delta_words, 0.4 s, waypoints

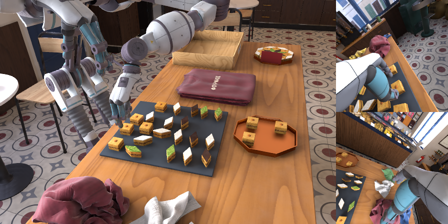R -210 246 630, 0 100 0, 79 0 -61, 119, tips 21 -14 152, 30 130 154, 6 130 155. L -190 578 864, 0 100 -1, 28 1 96, 28, tips 21 -24 154, 22 -92 155, 9 -54 93. Base. Camera 652, -2 54 84, 100 5 0

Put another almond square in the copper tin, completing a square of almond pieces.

R right 0 L right 4 down 15 away 4 tipaway 0 open 1t500500500i499500500m500500500 B500500500
